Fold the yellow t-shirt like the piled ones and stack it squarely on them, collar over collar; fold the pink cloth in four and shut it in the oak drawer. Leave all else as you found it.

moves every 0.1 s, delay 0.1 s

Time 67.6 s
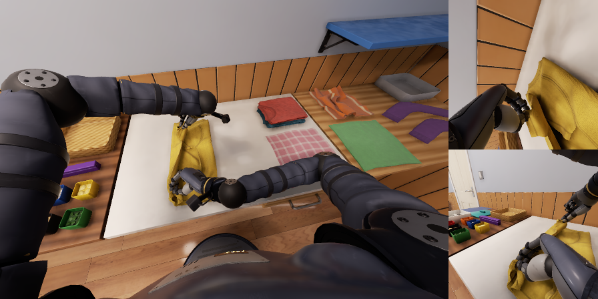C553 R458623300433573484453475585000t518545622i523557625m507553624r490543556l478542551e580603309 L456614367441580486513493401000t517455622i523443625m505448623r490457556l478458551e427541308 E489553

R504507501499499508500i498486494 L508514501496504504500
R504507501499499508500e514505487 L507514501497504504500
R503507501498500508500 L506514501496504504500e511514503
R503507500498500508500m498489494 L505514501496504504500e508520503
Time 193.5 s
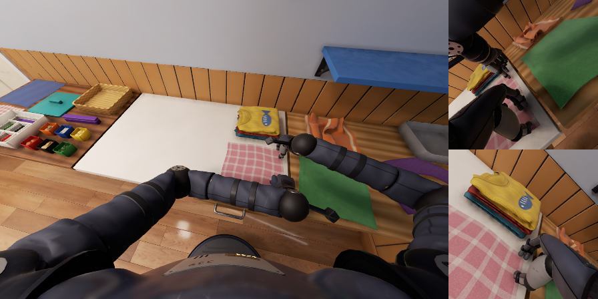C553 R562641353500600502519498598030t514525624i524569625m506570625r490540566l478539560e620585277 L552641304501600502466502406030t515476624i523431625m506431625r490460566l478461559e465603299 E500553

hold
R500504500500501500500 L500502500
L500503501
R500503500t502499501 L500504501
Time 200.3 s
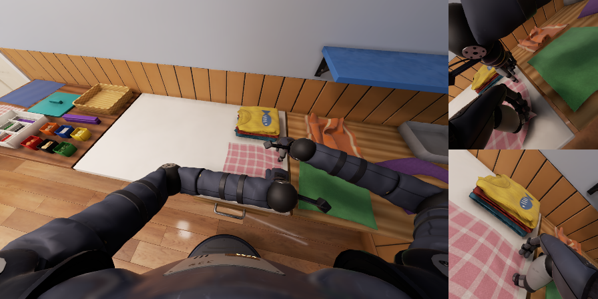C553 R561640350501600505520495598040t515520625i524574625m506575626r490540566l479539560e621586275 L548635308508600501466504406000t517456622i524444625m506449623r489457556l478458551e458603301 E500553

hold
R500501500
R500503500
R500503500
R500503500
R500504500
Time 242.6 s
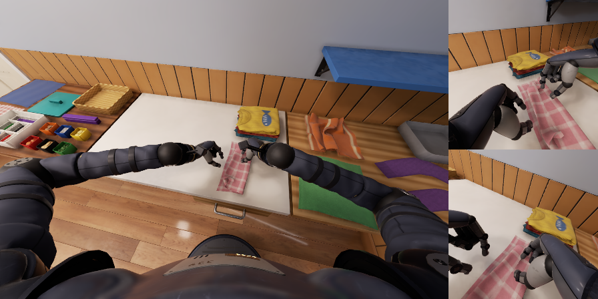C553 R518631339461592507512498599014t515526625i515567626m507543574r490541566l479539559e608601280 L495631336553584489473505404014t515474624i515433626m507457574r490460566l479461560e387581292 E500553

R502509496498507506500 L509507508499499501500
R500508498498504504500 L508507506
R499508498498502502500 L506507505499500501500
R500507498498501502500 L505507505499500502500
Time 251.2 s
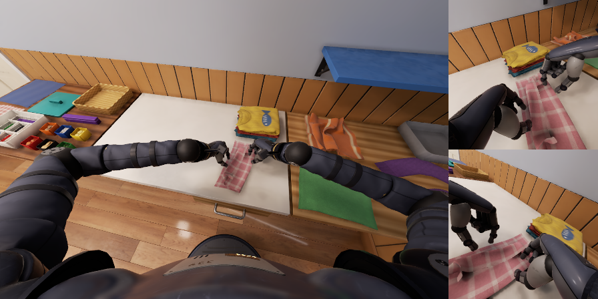C553 R527633343469595501471490595012t515527624i515566626m507543575r490541566l478539560e619588278 L501634337538592489474499403012t515472624i515434625m506457574r490460566l479461559e397582301 E500553

R501496513503484494500 L504498492500499507500
R500496514503484494500 L503497492501499507500
R500497514503483494500 L503497491501500507500
R500497513503483494500 L503498490501500507500
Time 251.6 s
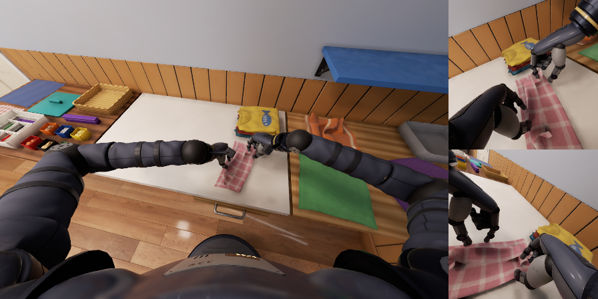C553 R528632348478598498448490585012t515527624i515566626m507543575r490541566l478539560e617583284 L501633333529595490476497403012t515472624i515434625m506457574r490460566l479461559e401581304 E500553

R501497514503483494500 L504498490501499507500
R501498513503484494500e494489515 L504498490501499507500
R500498512503484495500 L504499491501499507500e514495510
R500498511503484495500 L503499492501499507500
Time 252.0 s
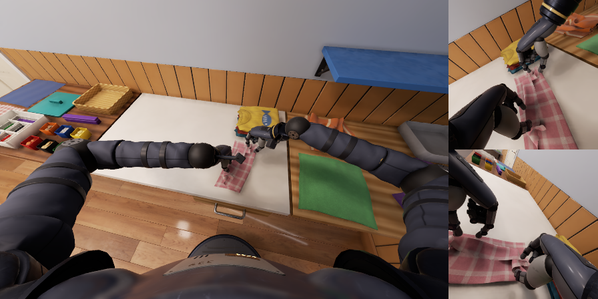C553 R528631354487599498428492569012t515527624i515566626m507543575r490541566l478539560e614579290 L503632329519598491477496403012t515472624i515434625m506457574r490460566l479461559e407581307 E500553

R500499510502485495500 L503499493501500506500
R500501509501486495500 L503500493501500505500
R499503508501487496500 L502501494501499505500
R500504508501488496500 L503502494501499505500
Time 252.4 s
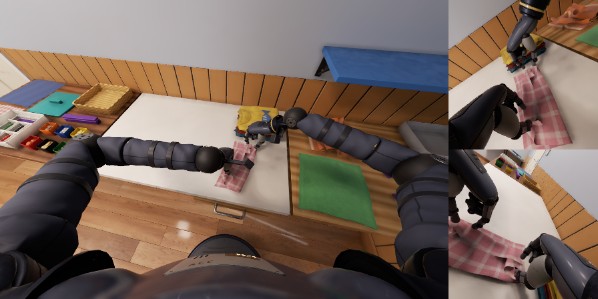C553 R528631358495600499414496551012t515527624i515566626m507543575r490541566l478539560e610578295 L504632326511599493478496402012t515472624i515434625m506457574r490460566l479461559e412580310 E500553

R500505507500488496500 L503503495500500504500
R500505506500489496500 L503504495500500504500
R499505506500490497500 L501504495501499504500
R499506505500491497500 L501504495501499504500
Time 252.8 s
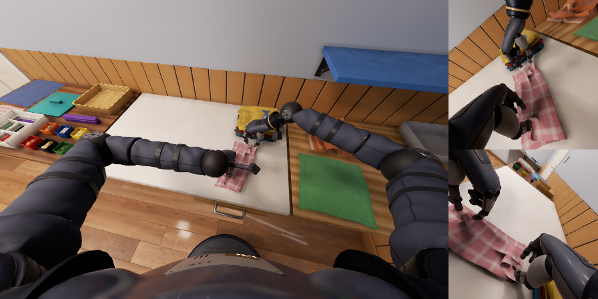C553 R529633361500600499407501536012t515527624i515566626m507543575r490541566l478539560e605578299 L504634324505600494479495402012t515472624i515434625m506457574r490460566l479461559e417581311 E500553

R500506504500491497500 L502504496501500503500
R499505503500492498500 L502503497500500503500
R499504504500494498500 L501503498500500502500
R499503502500496499500 L501502499
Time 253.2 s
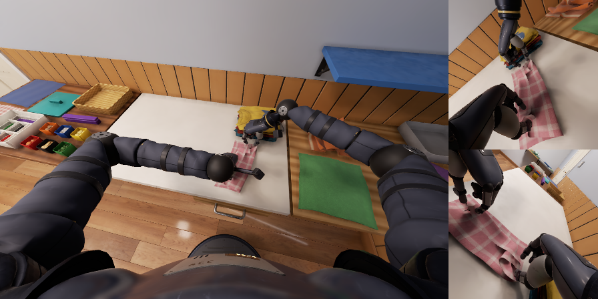C553 R528636363504600499403504524012t515527624i515566626m507543575r490541566l478539560e602579302 L505635323500600495480495402012t515472624i515434625m506457574r490460566l479461559e419582312 E500553

L500501499500500501500
hold
hold
R500501500 L500501500
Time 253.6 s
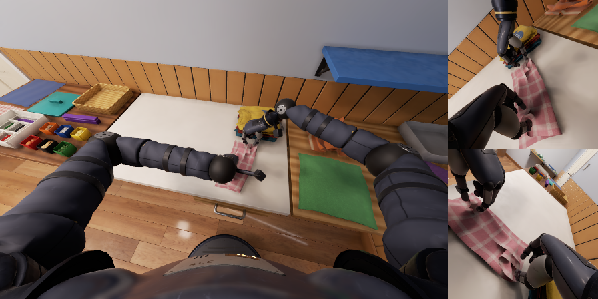C553 R528636363504600499402505521012t515527624i515566626m507543575r490541566l478539560e601579302 L505636322499600495480495402012t515472624i515434625m506457574r490460566l479461559e420582312 E500553

R500503500 L500503500
R500505500500500499500 L500504500
R499505500 L500504500501499500500
R499505500 L501505500
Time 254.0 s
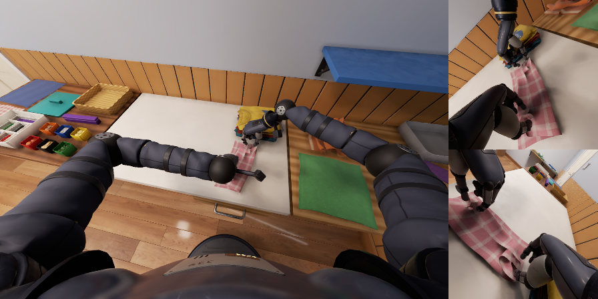C553 R528638363505600499403505522012t515527624i515566626m507543575r490541566l478539560e601580302 L505637323499600495480495402012t515472624i515434625m506457574r490460566l479461559e420583312 E500553

R499505499 L501505499
R499504499 L500504499
R499503500 L500503500
R500502500
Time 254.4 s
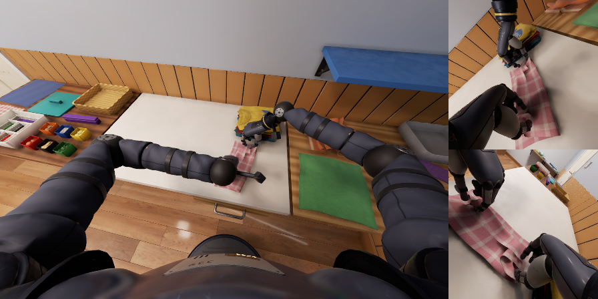C553 R528640363505600499403505522012t515527624i515566626m507543575r490541566l478539560e600581302 L505639322499600496481495402012t515472624i515434625m506457574r490460566l479461559e420584312 E500553

hold
Rt500501500i500499500 Lt500498500i499502500
Rt501506499i501494499m500500499r500500499l501500499 Lt501495499i500503499
Rt501512497i501488497m500500497r500500497l501500497 L500500500t500499500i500501500
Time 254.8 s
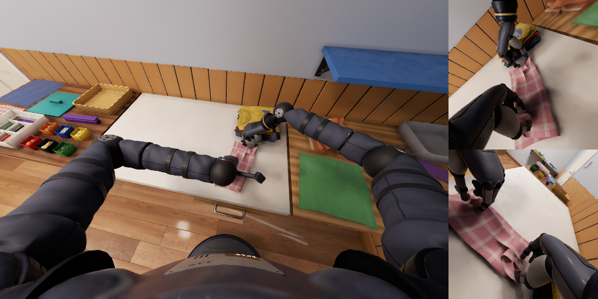C553 R528640363505600499403505522010t515529624i516565625m507543575r490541566l479539560e600581302 L505639323499600496481495402009t515470624i515436625m506457574r490460566l479461559e421584312 E500553

Rt501514496i501486496
Rt500507498i500494498m500500497r500500497l501500497 Lt500500501i500501501
Rt499493503i499507503m499500502r500500502l500500502 Lt500497499i500502499
Rt499494502i499505502m499500502r500500502l500500502 Lt500498500i500502500
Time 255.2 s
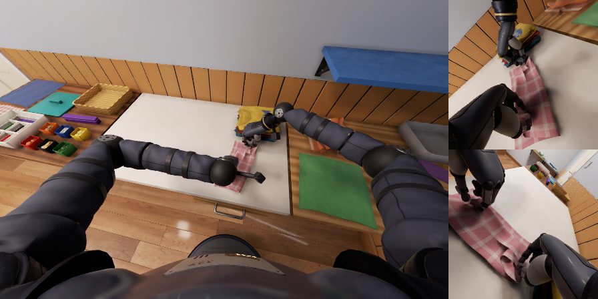C553 R528640363505600499403505522000t516538622i516556623m507544572r490540563l479539557e600581302 L505639323499600496481495402008t515469625i515437625m506457574r490460566l479461559e421584312 E500553

Rt500493502i499507502
Rt500497501m500500501r500500501l500500501
hold
Rt500500501i500501500 Lt500498500i500503500
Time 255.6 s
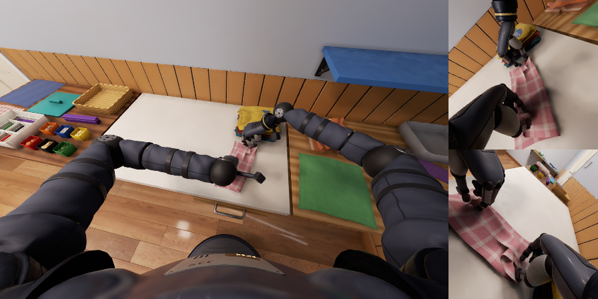C553 R528640363505600499403505522006t515531624i516562625m506544574r490540566l479539559e600581302 L505639323499600496481495402007t515469624i515437625m506457574r490460566l479461559e421584312 E500553

Rt500505499i500496499m500500499 Lt500496499i500504499
Rt500502500i500499500m501500500 Lt500499500i500502500
Rt500506498i500497499m500500499
Rt501509497i501493498m500500497r500500497l500500498 Lt500498500i500502500
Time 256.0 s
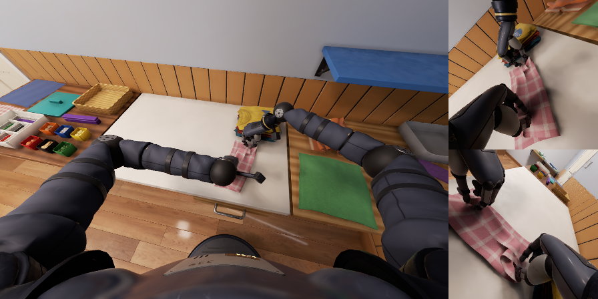C553 R528640363505600499403505522002t515535624i516560625m507544574r490540566l479539560e600581302 L505639323499600496481495402003t515467624i516440625m506457574r490460566l479461559e421584312 E500553

Rt500499501i500501501m499500500r499500500l500500501 Lt500500501i500500501
Rt500499501i500501501m500500501l500500501 Lt500501500i500499500
Rt500503499i500497499m500500499r500500499l500500499 Lt500501500i500499500
Rt500499500i500501500m500500501r500500501l501500500 Lt500498500i500502500
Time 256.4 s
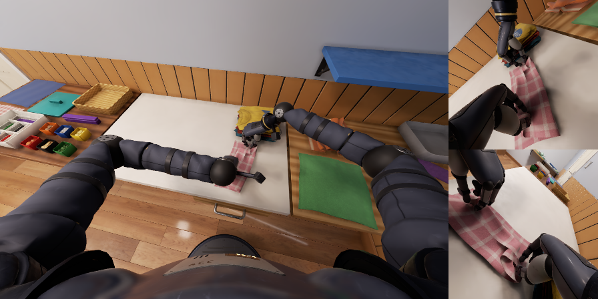C553 R528640363505600499403505522000t515538624i516557625m506544573r490540565l479539559e600581302 L505639323499600496481495402003t515467625i516440625m506457574r490460566l479461559e421584312 E500553

Ri500501501 Lt500498500
Rt500499500i500501500r500500501l500500501
Rt501507498i501494498m500500498r500500498l500500498
Rt501508498i501493498m500500497r500500497 Lt500498499i500502499
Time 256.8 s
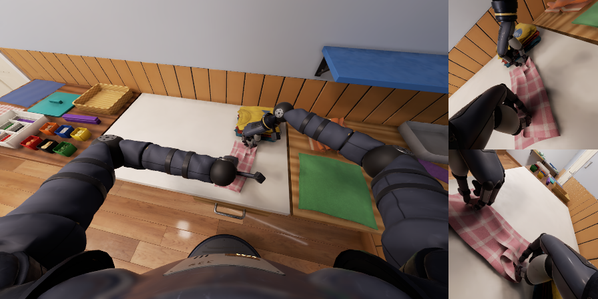C553 R528640363505600499403505522000t516539623i517556624m506544574r490540565l479539559e600581302 L505639323499600496481495402001t515465625i516442626m506457574r490460566l479461559e421584312 E500553

Rt499498501i499502501m500500501r500500501l500500501 Lt500494498i501507498
Rt500501500i500499500m500500501r500500501l500500501 Lt501490497i502510497m500500497r500500497l501500498
Rt500507497i501492497m500500497r500501498l500501498 Lt501487496i502513495
Rt501511496i502489496m500500497r500500497l501501497 Lm500500497r500500497l501500497
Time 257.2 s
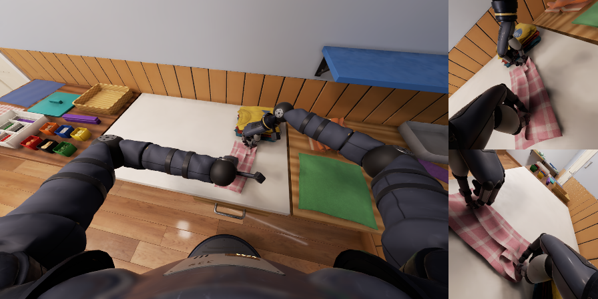C553 R528640363505600499403505522000t516541623i517553624m506544572r490540565l478539559e600581302 L505639323499600496481495402000t515460623i517447625m506457572r490460564l479461558e421584312 E500553

Rm500500497r500500497 Lm500500497r500500497l501500497
Rm500500497r500500497l501501498 Lt501489496i502511496m500500497
Rl500500498 Lm500500497r500500497l500500498
Rm500500497r500500497l500500498 Lm500500497r500500497l500500498
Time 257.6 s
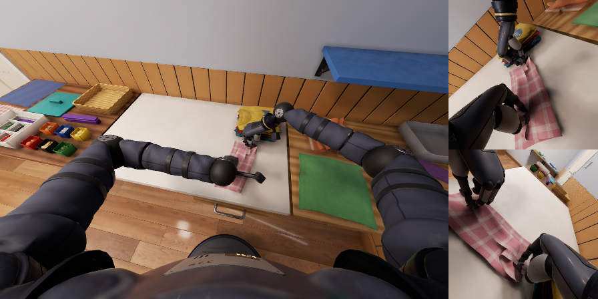C553 R528640363505600499403505522000t516542622i517553624m506544568r490541561l479540555e600581302 L505639323499600496481495402000t515460623i517447625m506457568r490460561l479461555e421584312 E500553

Rm500500497r500501497l500500498 Lm500500497l500500498
Rm500500497l500501498 Li502512495m500500497r500499498l500499498
Rm500500497r500501498l500501498 Lm500500497
Rm500501498r500501498l500501498 Lm500499498r499499498l500499499
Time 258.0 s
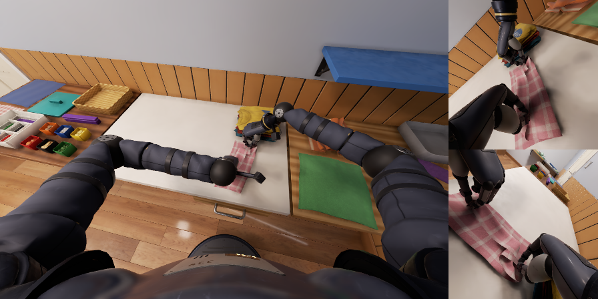C553 R528640363505600499403505522000t516542622i517553624m506544564r490542557l478541552e600581302 L505639323499600496481495402000t515460623i517447625m506456564r491459558l479460552e421584312 E500553

Rm500501498 Lm500499498r499499499l500499499
Lm500499499
Rr499501499 Lr500498499l500499499
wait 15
R500498500 L500498499
R500496500 L501495498
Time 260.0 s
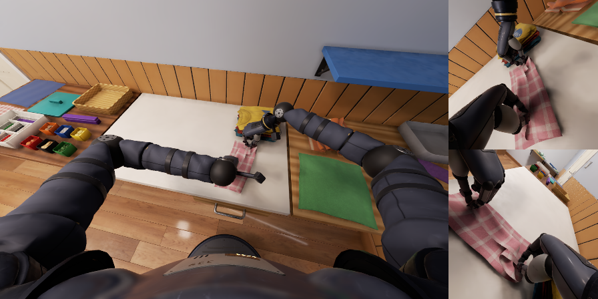C553 R528640363505600499403505522000t516542622i517553624m506545563r489543556l478542551e600581302 L505639322499600496481495402000t515460623i517447625m506455563r490457556l478458551e421584312 E500553

R501493500 L502493497
R501492500 L502493496
R502492500t499497502i499503502m500499511r501498510l501497508 L502493496499501500500
R501495500t499499502i499501502 L502495498
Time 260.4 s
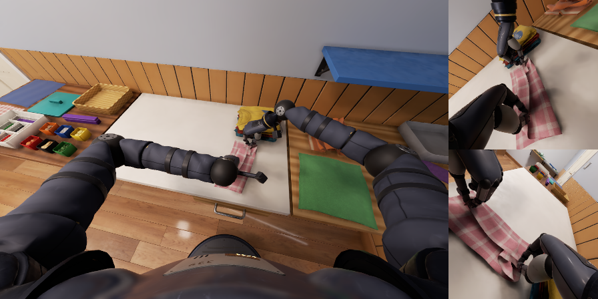C553 R528637363505600499403505522000t515542623i517553624m506544565r490542558l478541553e601580302 L506636321499600495480495402000t515460623i517447625m506455563r490457556l478458551e421583312 E500553

Ri500499502
Rt500503501i500496500m500500503
Rt500505500i501494499 L500500500
Rt500504500i500497499
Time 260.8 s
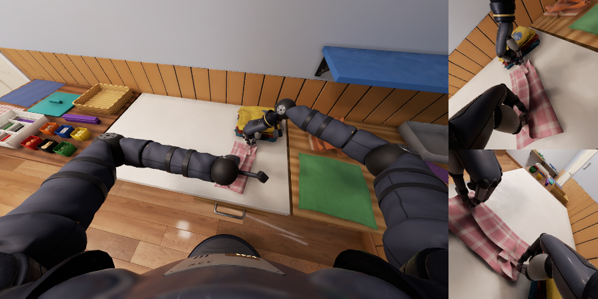C553 R529636363505600499403505522000t514541625i516553626m506543574r491541566l479539559e601579302 L506636321499600495480495402000t515460623i517447625m506455563r490457556l478458551e422583312 E500553

R499500499t500501500i500500499
R497500498t500494500i499506500
R496501497t501489499i499509499
R496502497t501489499i499509500
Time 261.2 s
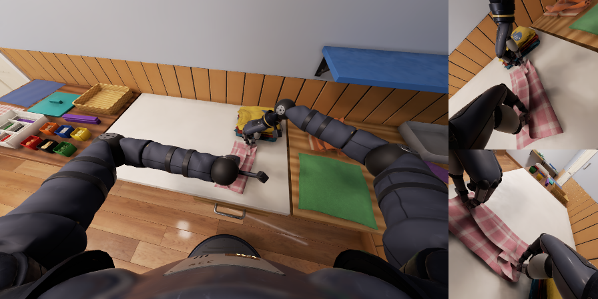C553 R528637363505600499403505522000t515537625i516558626m506543574r491541566l479539559e601580302 L506636321499600495480495402000t515460623i517447625m506455563r490457556l478458551e422583312 E500553

R496502497
R497502497
R498503498
R499505499
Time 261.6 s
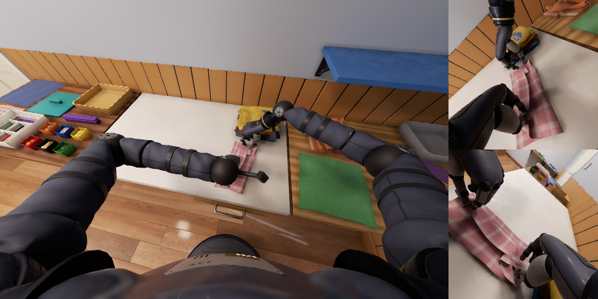C553 R526638362505600499403505522008t515530624i515563626m506544574r491541566l479539559e601580302 L506636321499600495480495402000t515460623i517447625m506455563r490457556l478458551e422583312 E500553

R499505499
R499505499
R499505499
R500505499
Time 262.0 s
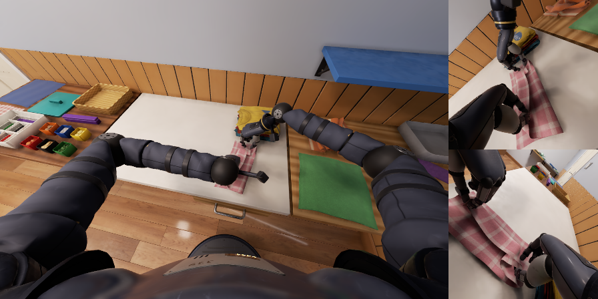C553 R526640361505600499403505522008t515530624i515563626m506544574r491541566l479539559e600581302 L506636321499600495480495402000t515460623i517447625m506455563r490457556l478458551e422583312 E500553

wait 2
R500500500
hold
R500500500500500501500t500501500i500499500
R501500500501500504500t500505499i501494499m500500499
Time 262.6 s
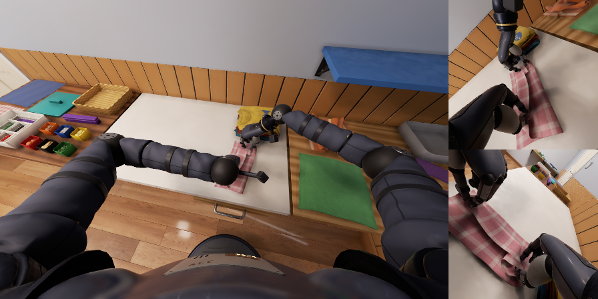C553 R526641361505600499402505522008t515530624i515563626m506544574r491541566l479539559e600582301 L506636321499600495480495402000t515460623i517447625m506455563r490457556l478458551e422583312 E500553

R502501499501500507500t500510497i501490497m500500497r499500497l500501498
R502500499501500506500t501511497i502489497l501500497
Rt501506498i501495498m500500497r500500497l501501497
Rt500501500i500499500m500500497r500500497l501501497
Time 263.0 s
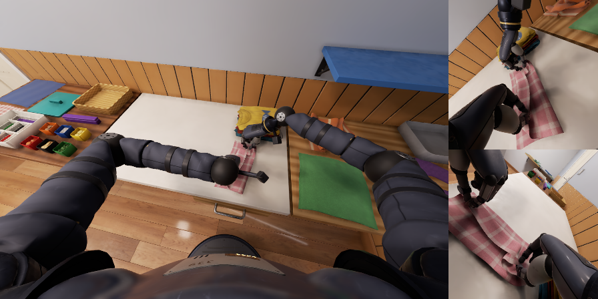C553 R526641361498600500402498522000t516539622i517553623m507544572r490541563l479539557e602584299 L506636321499600495480495402000t515460623i517447625m506455563r490457556l478458551e422583312 E500553

R499500500t500501500m500500497
Rt501506498i501495498m500500497r500500497l500500498
Rt501510497i502491497m500500497r500501497l500500498
Rt501510496i502490496m500500497l500500498
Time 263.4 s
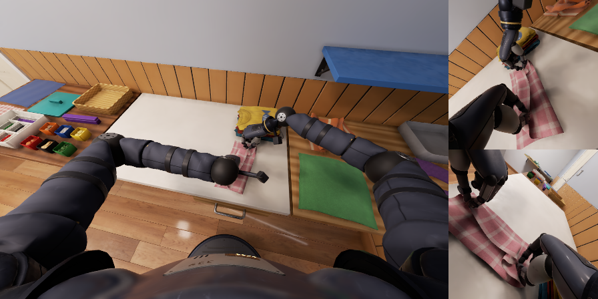C553 R526641361498600500402498522000t516539622i517553623m507544568r490541560l479540554e602584299 L506636321499600495480495402000t515460623i517447625m506455563r490457556l478458551e422583312 E500553

Rt501510497m500500497r500501497l500501498
Rt501510497i501490496m500500497
Rm500501498r500501498l500501499
Rt501510497m500501498l500501499
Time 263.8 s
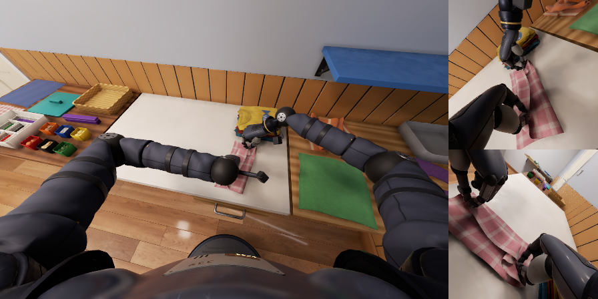C553 R526641361498600500402498522000t516542622i517551623m507544564r490542557l478541552e602584299 L506636321499600495480495402000t515460623i517447625m506455563r490457556l478458551e422583312 E500553

Rt501510496i501491496
Rt501510496
Ri502490496r499501499
Rt500496502i499505502m500499508r500498507l501498506
Rt500499502i499502502m499499512r500498510l501497509
Rr500498509
Rt500503501i500497501
